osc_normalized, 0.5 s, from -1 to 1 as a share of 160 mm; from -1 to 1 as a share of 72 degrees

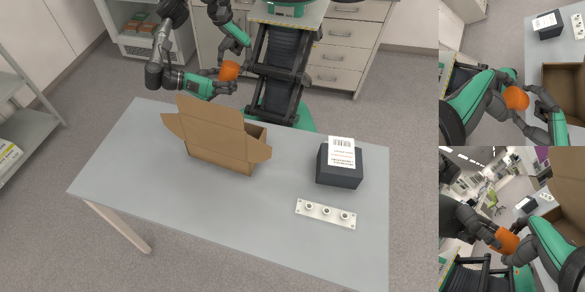R 461 -48 195, -86 38 -33, 43 90 -6, 60, tips 15 8 124, 22 82 125, 6 82 125, -10 43 57, -22 42 51. L 444 -36 225, 30 -19 -93, 53 -78 34, 47, tips 0 -15 122, 26 -75 125, 9 -79 126, -10 -43 56, -22 -42 51. Base. Camera 1054 270 747, -50 -32 -80, -43 90 -9

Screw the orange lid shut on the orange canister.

[0.000, 0.000, 0.000, 0.000, 0.000, 0.000, -0.53, -0.001, 0.000, 0.001, 0.007, 0.021, 0.001, 0.000, 0.019, 0.001, 0.001, -0.001, 0.028, 0.002, -0.001, 0.027, 0.000, 0.000, 0.000, 0.000, 0.000, 0.000, 0.30, 0.037, -0.008, -0.005, -0.007, 0.004, 0.000, -0.001, -0.009, 0.007, 0.000, 0.000, 0.000, 0.000, 0.000, 0.000, 0.000, 0.000, 0.000]
